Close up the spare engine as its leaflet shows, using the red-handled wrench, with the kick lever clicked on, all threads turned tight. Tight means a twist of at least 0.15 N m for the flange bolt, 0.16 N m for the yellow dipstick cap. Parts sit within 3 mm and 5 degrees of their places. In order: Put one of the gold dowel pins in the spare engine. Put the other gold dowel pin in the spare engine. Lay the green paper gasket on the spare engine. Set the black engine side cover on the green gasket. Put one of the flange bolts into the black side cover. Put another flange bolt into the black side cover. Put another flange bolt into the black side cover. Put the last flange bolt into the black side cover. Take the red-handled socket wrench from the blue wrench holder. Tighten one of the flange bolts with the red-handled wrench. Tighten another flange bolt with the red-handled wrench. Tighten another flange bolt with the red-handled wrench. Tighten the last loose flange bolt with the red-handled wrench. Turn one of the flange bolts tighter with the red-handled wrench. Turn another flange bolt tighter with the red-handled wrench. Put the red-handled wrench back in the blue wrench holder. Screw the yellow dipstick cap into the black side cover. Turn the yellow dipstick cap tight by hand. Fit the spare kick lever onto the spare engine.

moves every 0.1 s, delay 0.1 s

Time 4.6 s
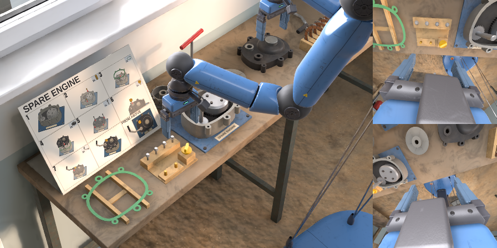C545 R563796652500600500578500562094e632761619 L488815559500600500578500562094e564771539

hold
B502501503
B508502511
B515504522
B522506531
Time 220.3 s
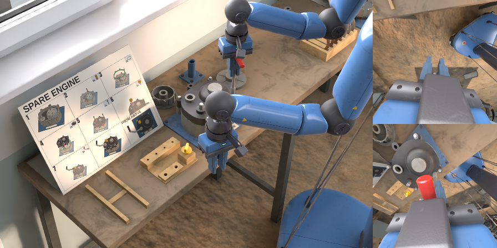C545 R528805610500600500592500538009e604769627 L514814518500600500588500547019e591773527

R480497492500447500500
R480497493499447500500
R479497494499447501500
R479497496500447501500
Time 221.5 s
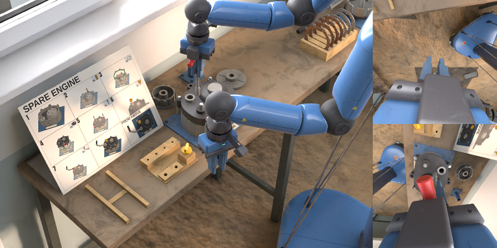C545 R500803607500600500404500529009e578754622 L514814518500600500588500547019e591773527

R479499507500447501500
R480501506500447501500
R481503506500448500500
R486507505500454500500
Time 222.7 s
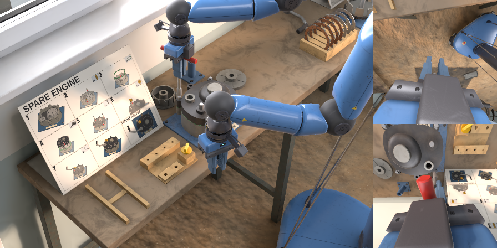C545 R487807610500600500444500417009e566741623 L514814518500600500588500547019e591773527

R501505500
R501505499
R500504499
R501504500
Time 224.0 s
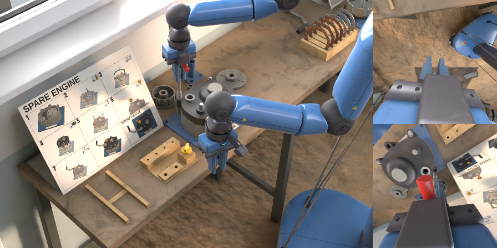C545 R487810610500600500405500468009e565740623 L514814518500600500588500547019e591773527

R499500500500553500500
R499500500500553500500
R499500501500553500500
R499500501500553500500
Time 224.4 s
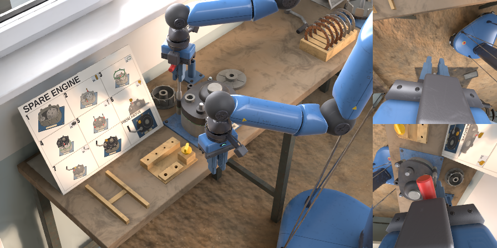C545 R486810610500600500412500547009e564739622 L514814518500600500588500547019e591773527

R499500501500553500500
R499500501500554500500
R500500502500554500500
R500500502500553500500
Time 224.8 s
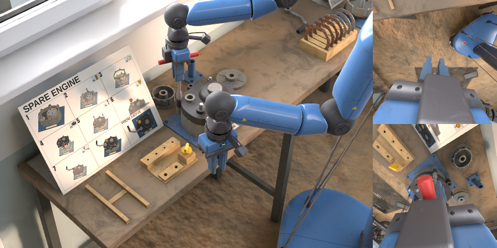C545 R486810610500600500475500597009e564738623 L514814518500600500588500547019e591773527

R500500502500553500500
R501500502500553500500
R501500501500553500500
R501500501501553500500
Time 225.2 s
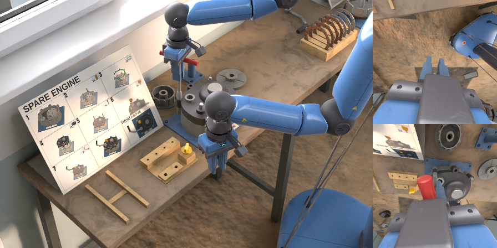C545 R486810611500600500553500585009e564739623 L514814518500600500588500547019e591773527

R501500501500553500500
R501500501500554500500
R501500501500554500500
R502500500501553500500
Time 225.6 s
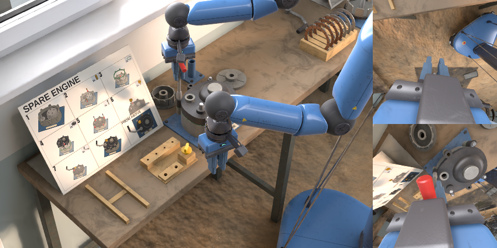C545 R486810611500600500598500518009e564739623 L514814518500600500588500547019e591773527

R502500500500553500500
R501500500500553500500
R501500500500553500500
R501500499500553500500
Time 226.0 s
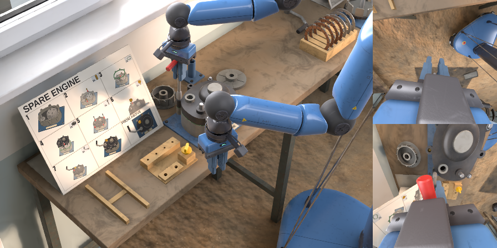C545 R487810611500600500581500441009e565740623 L514814518500600500588500547019e591773527

R501500499500549500500
R501500500500530500500
R500500500500511500500
hold
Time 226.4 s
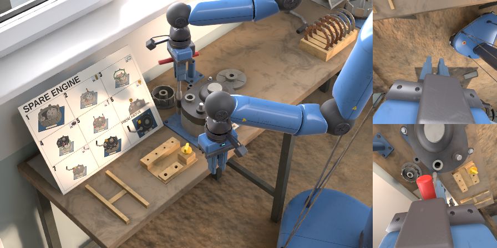C545 R487810611500600499535499406009e566741623 L514814518500600500588500547019e591773527

hold
R500495500
R500491500500495500500
R500492501500475500500
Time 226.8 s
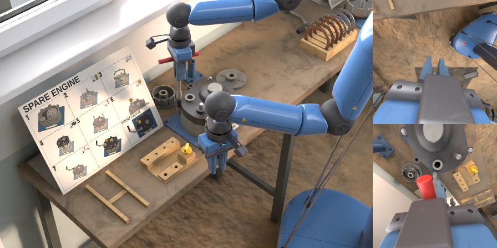C545 R487809611500600500536500407009e566741623 L514814518500600500588500547019e591773527

R500496501500454500500
R500498501500446500500
R499499500500444500500
R499499500500444500500
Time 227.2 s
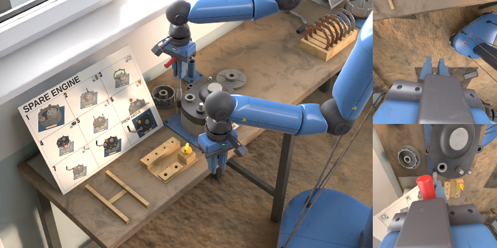C545 R487808611500600500587500450009e565741623 L514814518500600500588500547019e591773527

R499499500500444500500
R499499500500443500500
R499499500499443500500
R499499500500444500500
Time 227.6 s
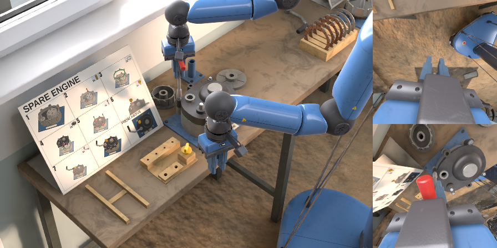C545 R486808611500600500594500535009e565740623 L514814518500600500588500547019e591773527

R499499499500444500500
R500499498500443500500
R500499498500443500500
R500499499500444500500
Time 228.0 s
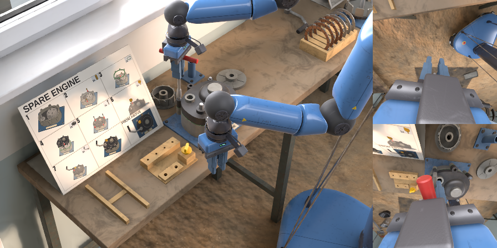C545 R486808611500600500534500594009e564739623 L514814518500600500588500547019e591773527

R501499499500444500500
R501499499500443500500
R501499499500443500500
R501499499500444500500
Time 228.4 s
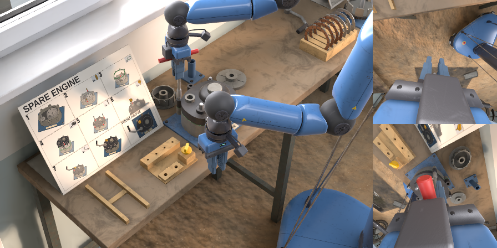C545 R486808611500600500450500587009e564739623 L514814518500600500588500547019e591773527

R501499499500444500500
R502499499500443500500
R502499499500443500500
R502499500500444500500
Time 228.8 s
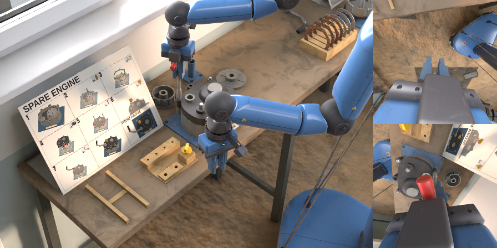C545 R486808610500600500402500517009e565740623 L514814518500600500588500547019e591773527

R502499500500444500500
R501499500500443500500
R501499501500447500500
R501501501500468500500
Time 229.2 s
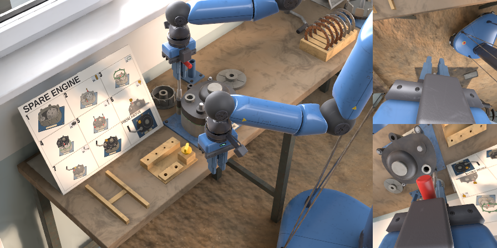C545 R487808610500600500423500436009e565740623 L514814518500600500588500547019e591773527

R501504500500489500500
R500505500
R500505500
hold
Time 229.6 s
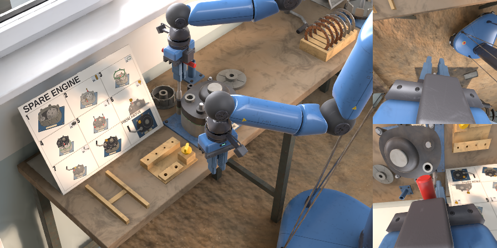C545 R487810610500600500437500423009e565740623 L514814518500600500588500547019e591773527

hold
R500500500500524500500
R500500499500549500500
R499500500500556500500
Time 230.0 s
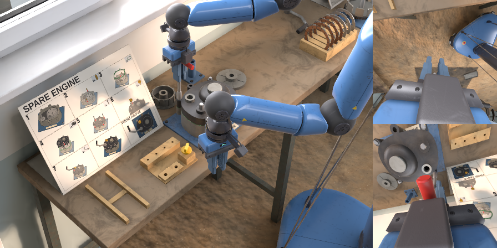C545 R487810610500600500419500442009e565740623 L514814518500600500588500547019e591773527

R499500500500556500500
R499500500500557500500
R499500500500557500500
R499500501501556500500
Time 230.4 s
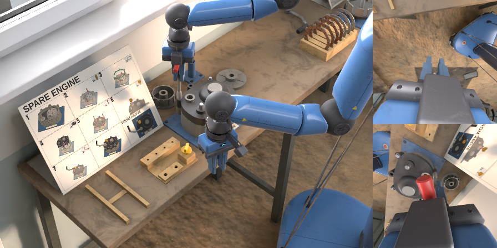C545 R486810610500600500403500525009e564739623 L514814518500600500588500547019e591773527

R499500501500556500500
R499500501500557500500
R499500501500557500500
R500500502500556500500
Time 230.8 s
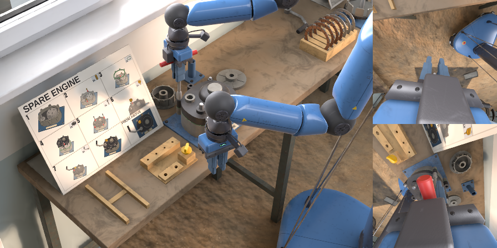C545 R486810610500600500457500590009e564739623 L514814518500600500588500547019e591773527

R500500502500556500500
R500500502500557500500
R500500501501557500500
R501500501501556500500
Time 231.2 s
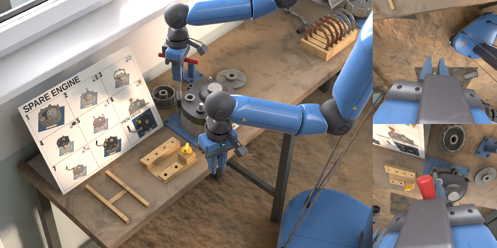C545 R486810611500600500541500591009e564739623 L514814518500600500588500547019e591773527

R501500502500556500500
R501500501500557500500
R502500501501557500500
R502500500501556500500
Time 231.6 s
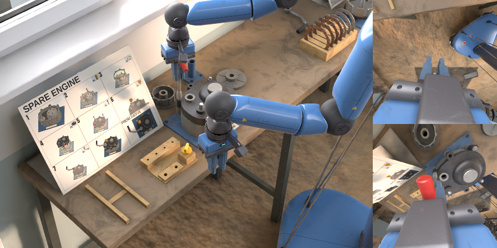C545 R486810611501600500596500527009e564739623 L514814518500600500588500547019e591773527

R502500500500556500500
R502500500500557500500
R502500500501557500500
R501500499501557500500
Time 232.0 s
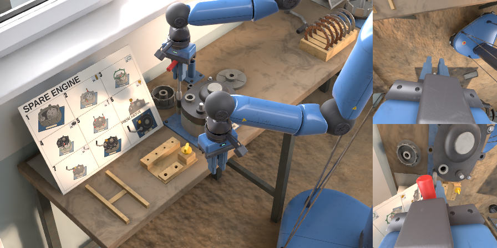C545 R487810611500600500583500444009e565740623 L514814518500600500588500547019e591773527

R501500499500553500500
R501500500500532500500
R501500500500511500500
hold
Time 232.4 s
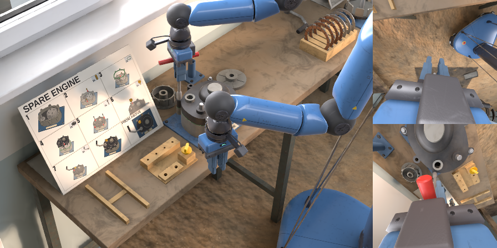C545 R487810611500600500535500406009e566741623 L514814518500600500588500547019e591773527

R500500500
hold
hold
R500495500
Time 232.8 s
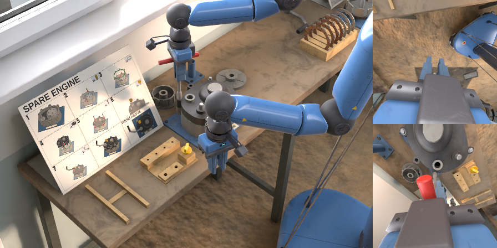C545 R487810611500600500534500406009e565741623 L514814518500600500588500547019e591773527

R500491501500495500500
R500492501500475500500
R500496501500454500500
R500498501500446500500
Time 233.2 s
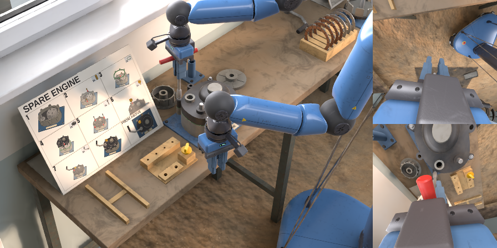C545 R487808611500600500558500419009e566741623 L514814518500600500588500547019e591773527

R499499500500444500500
R499499500500444500500
R498499500500444500500
R499499500500443500500
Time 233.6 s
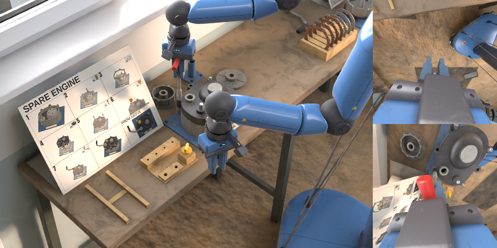C545 R486808611500600500600500491009e565741623 L514814518500600500588500547019e591773527

R499499500500443500500
R500499500500444500500
R499498499500444500500
R500499499500443500500
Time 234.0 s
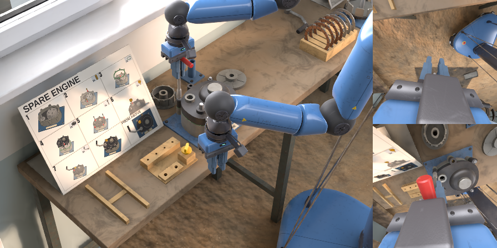C545 R486808611500600500571500570009e565740623 L514814518500600500588500547019e591773527

R500499499500443500500
R500500498500444500500
R500499498500444500500
R501499499500443500500
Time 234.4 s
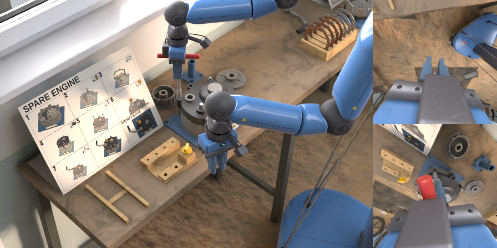C545 R486808611500600500492500600009e564739623 L514814518500600500588500547019e591773527

R501499499500443500500
R501499499500443500500
R502499499500443500500
R502499499500444500500
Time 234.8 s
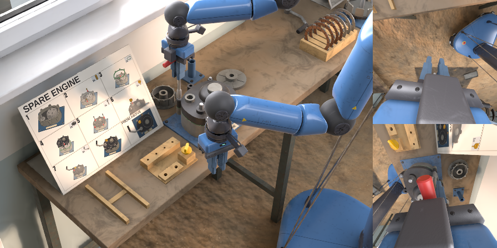C545 R486808610500600500418500557009e564739623 L514814518500600500588500547019e591773527

R502499499500444500500
R501499500500444500500
R501499500500443500500
R501499501500443500500
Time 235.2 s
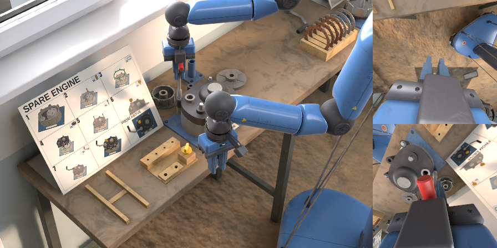C545 R486808610500600500403500474009e565740623 L514814518500600500588500547019e591773527

R502499501500448501500
R501501500500468501500
R501504500500489500500
R500504500
